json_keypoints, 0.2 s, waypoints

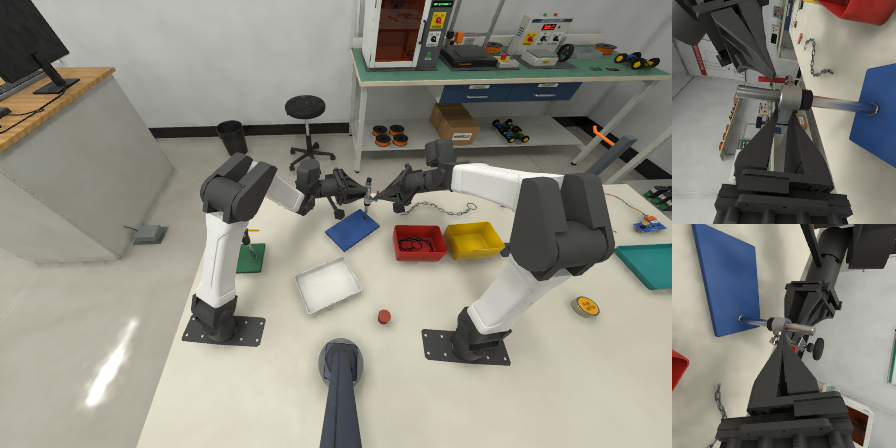R 422 -84 139, 37 73 -57, 27 51 82, 0. L 463 -53 115, 33 -94 -9, -2 9 -100, 16. Camera -85 5 639, 62 4 -78, 7 -100 0
{"right": {"points": [378.3, -172.0, 207.5, 419.5, -89.2, 130.4, 424.8, -79.0, 146.8]}, "left": {"points": [423.5, 59.5, 125.1, 462.2, -51.9, 96.8, 462.8, -55.0, 132.4]}}

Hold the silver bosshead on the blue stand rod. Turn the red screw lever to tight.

{"right": {"points": [391.3, -169.8, 207.2, 432.2, -86.9, 130.1, 437.5, -76.6, 146.5]}, "left": {"points": [423.5, 59.5, 125.1, 462.3, -52.3, 101.8, 462.8, -54.6, 127.4]}}
